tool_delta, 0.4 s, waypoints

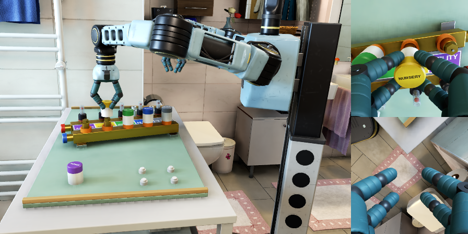R 0 244 1497, 0 100 0, -85 0 52, 29, tips 19 -23 131, 19 23 131, -19 22 131, -19 -22 131. L -217 287 992, 0 100 0, -97 0 -23, 11, tips 20 13 129, 19 -14 129, -19 -15 130, -19 15 130. Base. Camera 432, 1 31 95, 100 -4 0

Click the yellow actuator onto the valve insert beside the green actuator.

R500500500t500500500i500500500m500500500r500500500 L499499524500500499489t499485493i500527486m500528485r500472486 B500500500
